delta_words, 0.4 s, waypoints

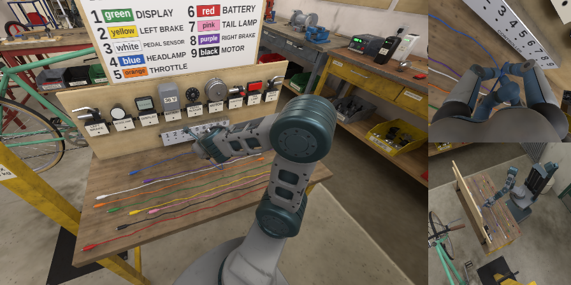R -47 568 571, -15 73 66, 98 1 22, 3, tips 0 -10 157, 23 0 157, 0 12 156, 23 0 98. Base. Head -27 43. Camera 671, 0 69 73, 100 0 0

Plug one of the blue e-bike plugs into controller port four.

R left 43 down 16 away 28 tipaway 3 ccw 7 close 3t500501499i501500500m500498499r500500500 B500500500 E501500
